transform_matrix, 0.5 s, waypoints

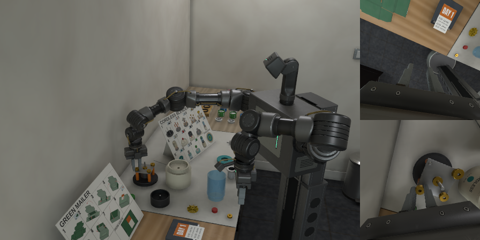R 654 -367 94, 0 0 -100, -100 1 0, 20. L 441 311 326, 0 0 -100, -44 -90 0, 35. Base. Camera 1005 1190 1092, -32 -85 -42, -93 36 0
right matrix: -0.009 -1.000 0.001 0.654 -1.000 0.009 -0.002 -0.367 0.002 -0.001 -1.000 0.094; gripper: 0.020
left matrix: 0.899 -0.438 0.001 0.441 -0.438 -0.899 0.003 0.311 -0.001 -0.003 -1.000 0.326; gripper: 0.035
base: 0.000 0.000 0.000

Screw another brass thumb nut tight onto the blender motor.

right matrix: -0.910 -0.415 -0.002 0.654 -0.415 0.910 -0.002 -0.366 0.003 -0.001 -1.000 0.092; gripper: 0.000
left matrix: 0.899 -0.438 0.000 0.441 -0.438 -0.899 0.003 0.311 -0.001 -0.003 -1.000 0.326
